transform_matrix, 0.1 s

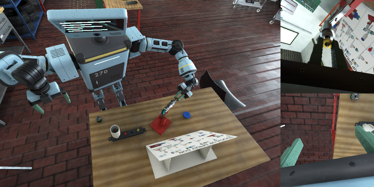R 324 -349 355, 0 0 -100, 0 100 0, 110. L 504 336 161, 26 -97 0, 84 22 -49, 18. Base. Camera 833 -204 907, -52 35 -78, 52 85 3
right matrix: -1.000 0.001 0.000 0.324 0.001 1.000 0.000 -0.349 0.000 0.000 -1.000 0.355; gripper: 0.110
left matrix: -0.473 0.843 0.257 0.504 -0.130 0.222 -0.966 0.336 -0.871 -0.491 0.004 0.161; gripper: 0.018
base: 0.000 0.000 0.000

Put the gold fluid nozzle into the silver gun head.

left matrix: -0.474 0.842 0.257 0.507 -0.130 0.222 -0.966 0.328 -0.871 -0.491 0.004 0.160; gripper: 0.000
